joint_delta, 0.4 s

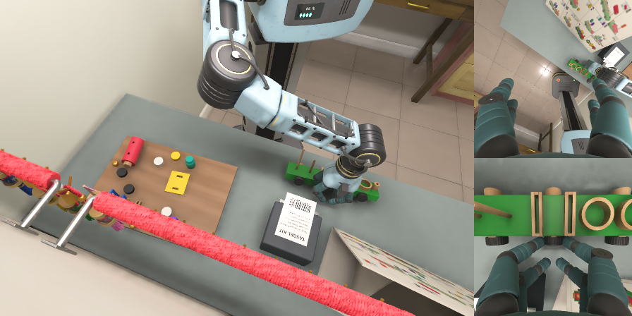R joints 85 18 -107 83 84 -72 6, 493 -49 819, 4 -3 -100, 48 88 0, 23, tips 18 -19 131, 19 20 131, -19 12 129, -19 -11 129. L joints 140 12 -138 42 -35 108 -73, 540 207 1261, 0 0 -100, 0 -100 0, 112, tips 19 66 131, 19 -66 131, -19 -66 131, -19 66 131. Torso joints 685. Base. Camera 694 -369 1463, -49 14 -86, 23 97 3

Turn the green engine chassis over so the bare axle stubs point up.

R479489487479485522498485t500505499i500494499m500501500r500499500 L500501500501500499500500 B500500500
